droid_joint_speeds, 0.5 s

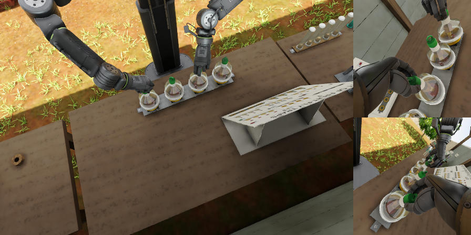R joints 87 53 -112 84 130 -55 -83, 503 -235 155, 0 -2 -100, -7 100 -2, 20, tips 12 23 104, 20 55 105, 5 56 105, -8 34 53, -17 33 48. L joints 88 28 -114 106 44 -48 69, 502 14 155, -1 1 -100, -85 53 1, 20, tips 14 -23 104, 19 -55 105, 5 -56 105, -9 -34 53, -18 -33 48. Torso joints 813. Base. Camera 957 -201 841, -38 6 -92, 35 93 -8

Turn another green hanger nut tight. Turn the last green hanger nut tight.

[0.49, 0.06, -0.72, 0.55, -1.37, 0.94, 2.48, 0.94, 0.002, 0.009, -0.004, 0.000, -0.002, -0.001, 0.000, -0.004, 0.000, 0.000, 0.000, -0.007, -0.002, 0.002, -0.006, 0.00, -0.02, -0.03, -0.41, 1.84, 0.40, -2.69, 0.95, -0.002, -0.010, -0.006, -0.002, 0.005, -0.002, 0.000, 0.007, -0.002, 0.000, 0.000, -0.005, 0.000, 0.000, -0.005, 0.010, 0.000, 0.000, 0.000]
